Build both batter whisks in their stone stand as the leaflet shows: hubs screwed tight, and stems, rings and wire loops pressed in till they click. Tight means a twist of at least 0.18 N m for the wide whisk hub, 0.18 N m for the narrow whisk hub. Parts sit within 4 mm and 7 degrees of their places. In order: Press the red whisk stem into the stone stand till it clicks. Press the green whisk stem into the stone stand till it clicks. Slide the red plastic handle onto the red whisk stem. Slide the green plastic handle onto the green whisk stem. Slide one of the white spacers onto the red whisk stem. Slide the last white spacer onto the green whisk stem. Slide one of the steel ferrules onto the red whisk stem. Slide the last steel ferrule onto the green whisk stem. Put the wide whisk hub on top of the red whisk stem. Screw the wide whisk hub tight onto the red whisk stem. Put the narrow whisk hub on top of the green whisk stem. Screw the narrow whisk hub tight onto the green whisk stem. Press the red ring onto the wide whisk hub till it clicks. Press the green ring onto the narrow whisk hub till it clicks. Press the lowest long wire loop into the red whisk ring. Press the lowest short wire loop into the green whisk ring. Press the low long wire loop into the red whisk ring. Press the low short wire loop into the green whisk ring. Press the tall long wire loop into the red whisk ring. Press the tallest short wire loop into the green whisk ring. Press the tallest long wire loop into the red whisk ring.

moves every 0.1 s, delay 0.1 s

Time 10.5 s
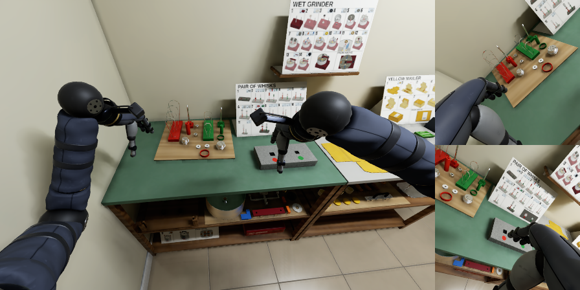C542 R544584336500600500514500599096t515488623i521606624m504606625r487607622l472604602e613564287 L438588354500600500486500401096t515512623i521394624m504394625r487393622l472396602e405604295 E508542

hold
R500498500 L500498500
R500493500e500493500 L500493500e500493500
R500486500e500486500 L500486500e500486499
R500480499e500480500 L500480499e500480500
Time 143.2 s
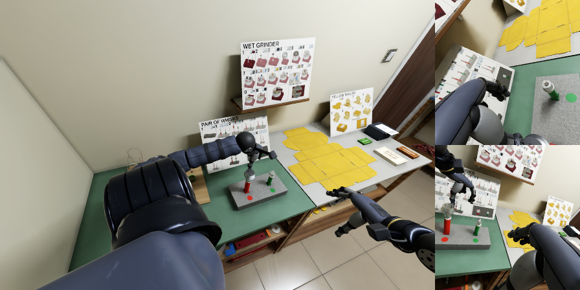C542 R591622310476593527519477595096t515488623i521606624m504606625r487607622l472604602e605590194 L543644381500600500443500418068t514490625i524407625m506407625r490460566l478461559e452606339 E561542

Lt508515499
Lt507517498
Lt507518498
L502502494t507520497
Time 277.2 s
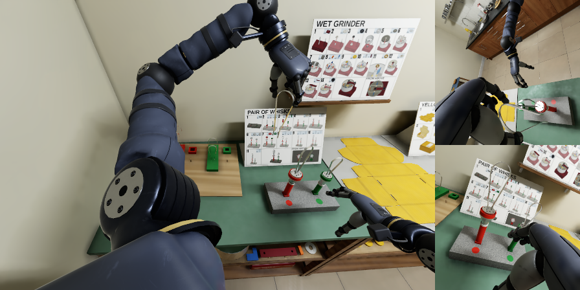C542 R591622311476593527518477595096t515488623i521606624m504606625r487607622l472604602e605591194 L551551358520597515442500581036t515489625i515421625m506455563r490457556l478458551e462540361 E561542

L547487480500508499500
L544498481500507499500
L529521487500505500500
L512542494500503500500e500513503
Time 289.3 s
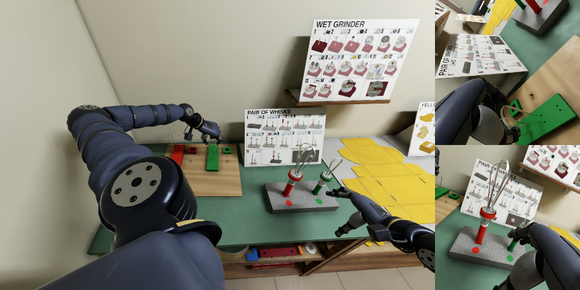C542 R591622311476593528518477595096t515488623i521606624m504606625r487607622l472604602e605591195 L494632404500597526400500498024t515480624i515427625m506457565r490459558l479460552e419560339 E561542

Lm500499499r500499499l500499499
L502498499
L509489496500498500500
L517480493500495500500m500499499r499498499
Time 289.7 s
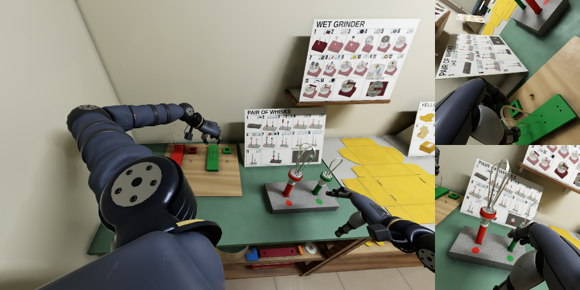C542 R591622311476593527518477595096t515488623i521606624m504606625r487607622l472604602e605591194 L494632403500597526400500498024t515480624i515427625m506456563r490458556l478459551e419560339 E561542

L529473490500493500500e504493505
L539470489500491500500e510495510
L544471490500490501500e516496515
L546473492500489500500
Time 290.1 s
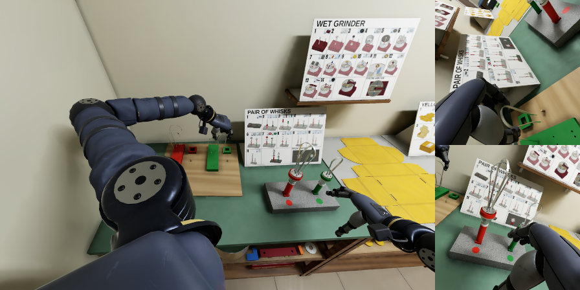C542 R591622311476593528518476595096t515488623i521606624m504606625r487607622l472604602e605591195 L508619399496597526401500486025t515480624i515427625m506455562r490457556l478458551e421557341 E561542

L547474494500488500500
L547475495500488500500
L548475495500487500500
L548475495500486500500
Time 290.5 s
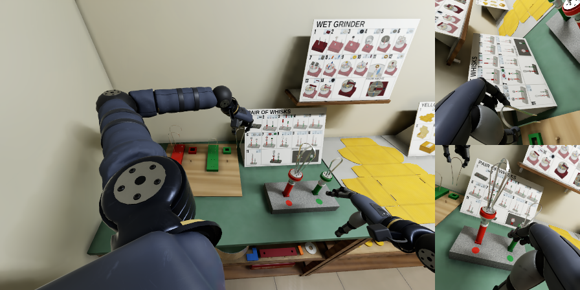C542 R591622311476593528518477595096t515488623i521606624m504606625r487607622l472604602e605591194 L528609397492597524405500469025t515480624i515427625m506455562r490457556l478458551e433555350 E561542

L548475493500486500500
L547475490500486500500
L546475487501486500500
L544474484501486500500
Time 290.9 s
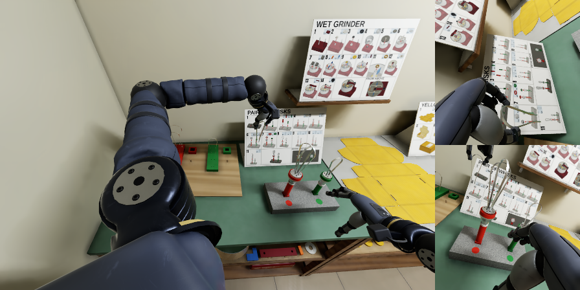C542 R591622311476593527518477595096t515488623i521606624m504606625r487607622l472604602e605591194 L549598393487597522414499450025t515480624i515427625m506455562r490457556l478458551e452553360 E561542

L542474480500486500500e551485508
L541474476500486500500
L539475472501486500500
L537476469501486500500
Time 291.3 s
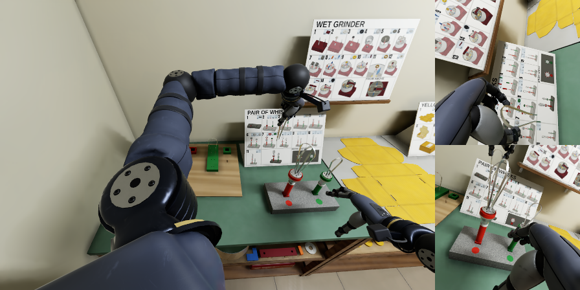C542 R591622311476593528518477595096t515488623i521606624m504606625r487607622l472604602e605591194 L567587384482597519426500432025t515480624i515427625m506455562r490457556l478458551e474547363 E561542

L535476468500487500500e551482492
L534476467500488500500
L534477466500488500500
L535479465500488500500
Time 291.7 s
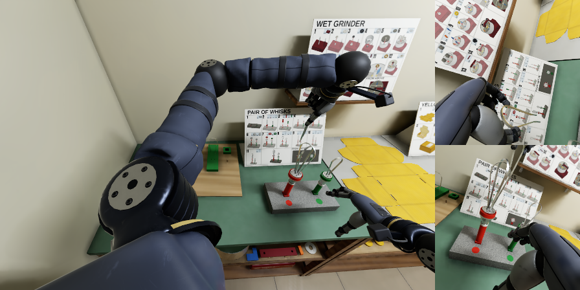C542 R591622311476593527518477595096t515488623i521606624m504606625r487607622l472604602e605591194 L583576370479597515441500419025t515480624i515427625m506455562r490457556l478458551e497540360 E561542

L537481466500489500500
L539485468500490501500e549487471
L539496472501491500500e547491469
L535511477501492500500
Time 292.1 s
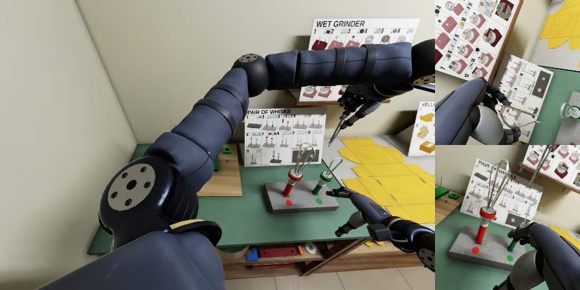C542 R591622311476593528518477595096t515488623i521606624m504606625r487607622l472604602e605591195 L599569355477597511455499411025t515480624i515427625m506455562r490457556l478458551e519534350 E561542

L521531487500495500500
L507546497t502488498
L500552501
L499549501e498521505
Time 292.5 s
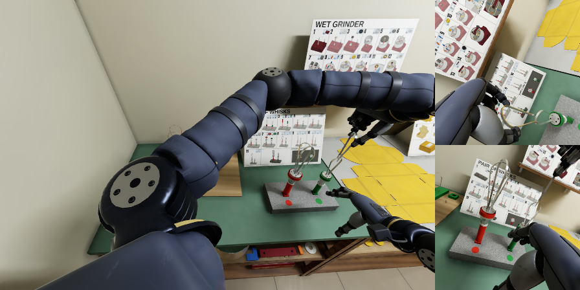C542 R590622311476593528518476595096t515488623i521606624m504606625r487607622l472604602e605591195 L607584350475596510461500408025t515480624i515427625m506455562r490457556l478458551e530539343 E561542

L499539500
L500528499
L500515499
hold
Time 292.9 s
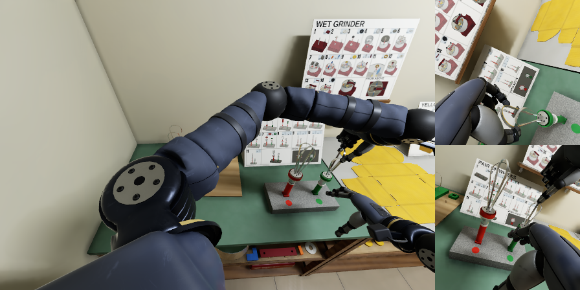C542 R590622311476593528518476595096t515488623i521606624m504606625r487607622l472604602e605591195 L607600350476596510461500408025t516480624i515427625m506455562r490457556l478458551e531547345 E561542

hold
hold
hold
hold
L501501499500501500500
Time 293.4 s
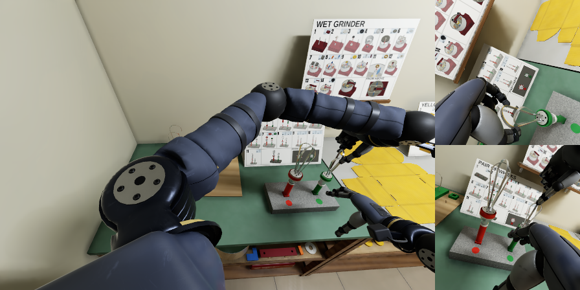C542 R591622311476593528518476595096t515488623i521606624m504606625r487607622l472604602e605591195 L607600350476597510461500408025t516480624i515427625m506455562r490457556l478458551e531548345 E561542

L502503499
L502503499500501500500
L501503500
hold
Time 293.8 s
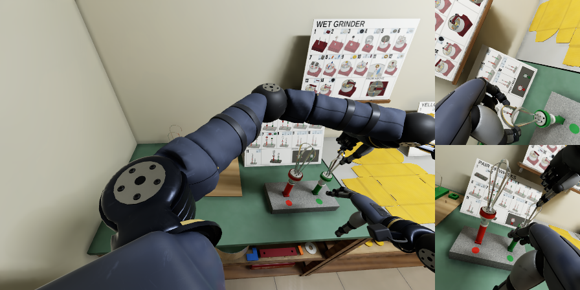C542 R591622311476593528518477595096t515488623i521606624m504606625r487607622l472604602e605591194 L608601350476597510460500409025t516480624i515427625m506455562r490457556l478458551e531549344 E561542

hold
hold
L499500500
L498501501
Lt500489498
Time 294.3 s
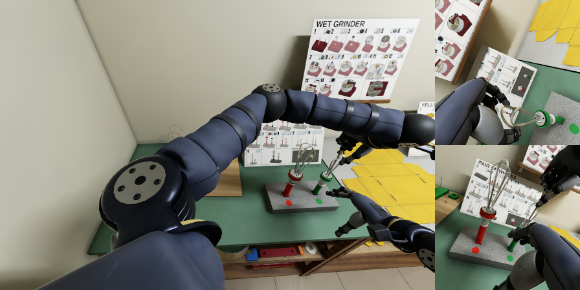C542 R591622311476593528518477595096t515488623i521606624m504606625r487607622l472604602e605591194 L608601350476597510460500409025t516480624i515427625m506455562r490457556l478458551e531549344 E561542

L500502500
L500503499
L500503499
L500503500
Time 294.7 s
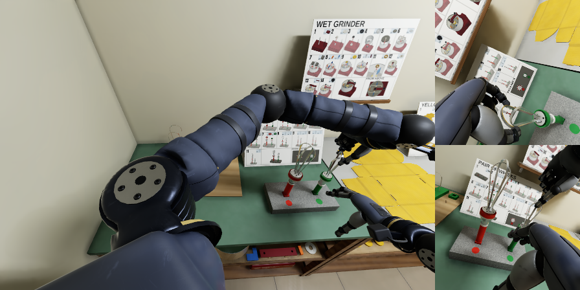C542 R591622311476593528518477595096t515488623i521606624m504606625r487607622l472604602e605591194 L607602350476597510460500409025t516480624i515427625m506455562r490457556l478458551e531549345 E561542

L500503500
L500502500
hold
hold
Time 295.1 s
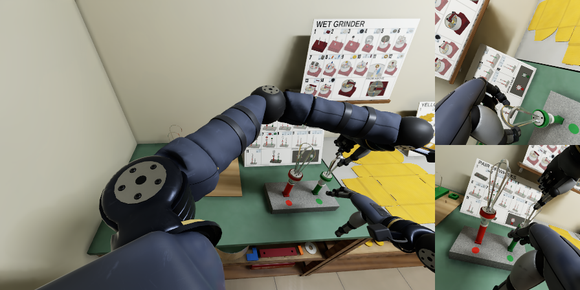C542 R591622311476593528518477595096t515488623i521606624m504606625r487607622l472604602e605591194 L607604350476597510459500409025t516480624i515427625m506455562r490457556l478458551e531550345 E561542

L499504500
L499508500
L500512500
L500513500
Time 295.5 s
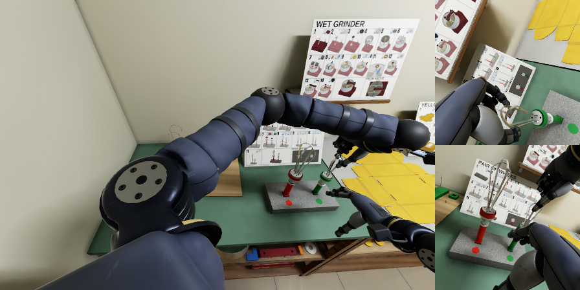C542 R591622311476593528518476595096t515488623i521606624m504606625r487607622l472604602e605591195 L607606350476597510460500409025t515480624i515427625m506455562r490457556l478458551e531551345 E561542

L500515499
L500512500
L499511500t500488498i501510498
L499513500
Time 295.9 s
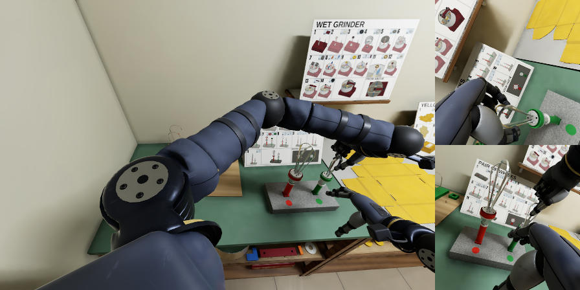C542 R591622311476593528518476595096t515488623i521606624m504606625r487607622l472604602e606591195 L608609351477597511460501409023t515479624i515429625m506454561r490457556l478458551e531553345 E561542

L500513501
hold
L499506500
L499500500e500496500
L499497501e498493501
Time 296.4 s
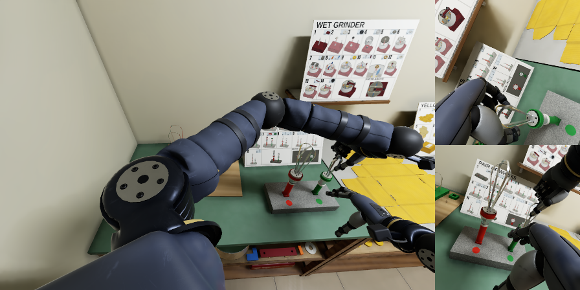C542 R591622311476593528518476595096t515488623i521606624m504606625r487607622l472604602e606591195 L608609351477597511460501409023t515479624i515429625m506454561r490457556l478458551e532554345 E561542

L499494500
hold
L500495499t500489498i501511498
hold
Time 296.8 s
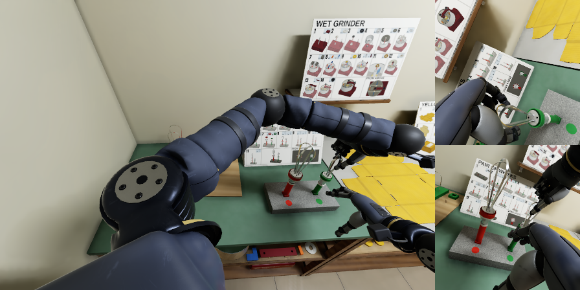C542 R590622311476593527518477595096t515488623i521606624m504606625r487607622l472604602e605591194 L607609350476597510460500409022t515479624i515428625m506455562r490457556l478458551e531552344 E561542

hold
Lt500495499i501506499
Lt500499500i500500499
Lt500501500i500498500
Lt500502500i500497500
Lt500503500i500497500
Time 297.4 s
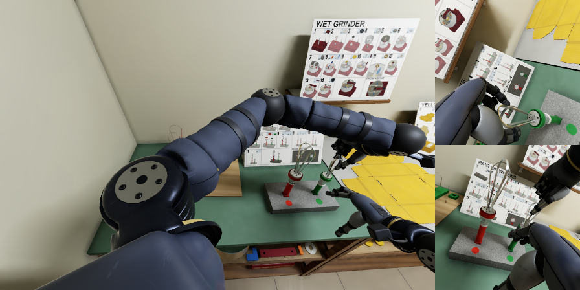C542 R591622311476593528518477595096t515488623i521606624m504606625r487607622l472604602e605591194 L607608350476597510460500409025t515481624i515426625m506455562r490457556l478458551e531552344 E561542

Lt500508500i500493500m500501503r500501502l500501501
Lt500515500i500485500m500501506r501504504l501503503
L499500500r500501505l501502505
Lm500500506r500501503
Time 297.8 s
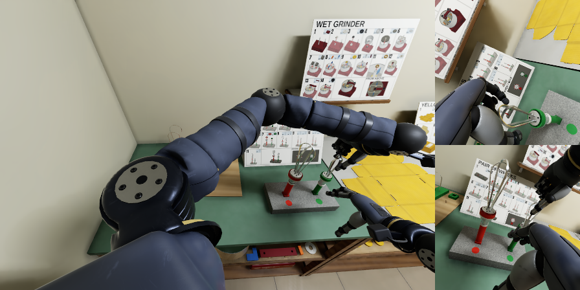C542 R591622311476593528518477595096t515488623i521606624m504606625r487607622l472604602e605591194 L607608350476597510460500409037t515488625i515418626m506456565r490458557l478460552e531551344 E561542

Lm500500506r500499505l500500502
Lm500500505l500499503
Lm500500504
Lr500500502l500500503
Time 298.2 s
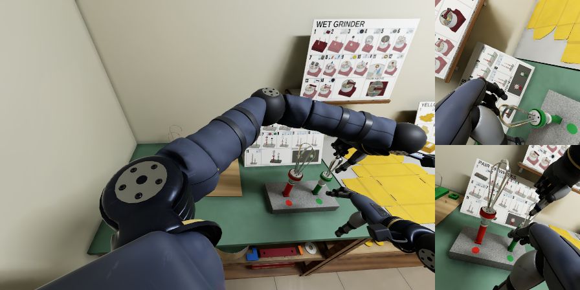C542 R591622311476593528518477595096t515488623i521606624m504606625r487607622l472604602e605591195 L607607350476597510460500409049t515497624i515410625m506456572r490459563l478461556e531551345 E561542

hold
L500493500r500501501
L500480500r500501501l501500501
L499465500
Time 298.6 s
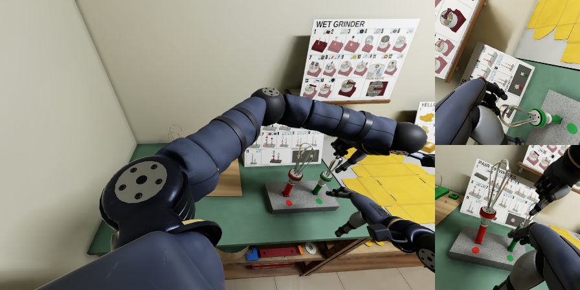C542 R591622311476593528518477595096t515488623i521606624m504606625r487607622l472604602e605591195 L607606350476597510460500409049t515497624i515410625m506456574r490459565l478461559e531551345 E561542

L498454500500501500500
L490452503500504500500
L477457509500506500500e475477515
L465467515500506500500
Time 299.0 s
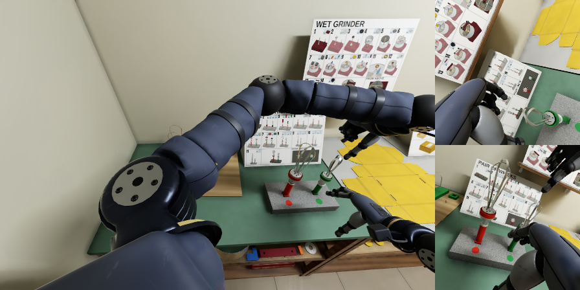C542 R590622311476593528518476595096t515488623i521606624m504606625r487607622l472604602e605591195 L605589351477597511457500410049t515497624i515410625m506456574r490460566l479461560e528543346 E561542

L456479518500507500500
L452489519500508500500
L451496520499508501500
L451500520499508501500
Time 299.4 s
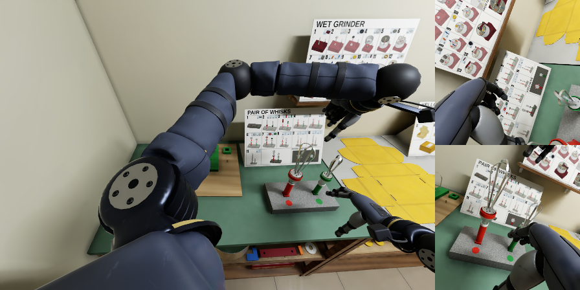C542 R591622311476593528518476595096t515488623i521606624m504606625r487607622l472604602e605591194 L588578358479597514447501415049t515497624i515410625m506456574r490460566l479461560e509539356 E561542

L451503519500509501500e441506514
L451505519500509500500e441508509
L451506519500509500500e439512505
L451506520500510500500
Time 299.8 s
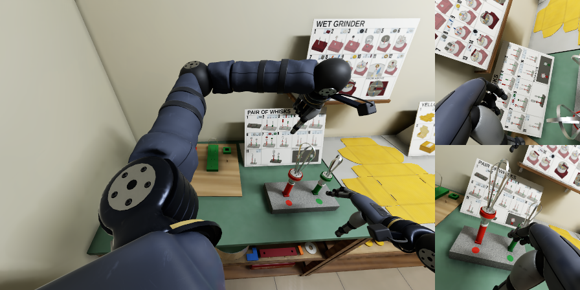C542 R591622311476593528518477595096t515488623i521606624m504606625r487607622l472604602e605591194 L566579367480597517437500423049t515497624i515410625m506456574r490460566l479461560e483542363 E561542

L451506520499510501500
L451507519499510501500
L451507519500511500500
L450506519500511500500
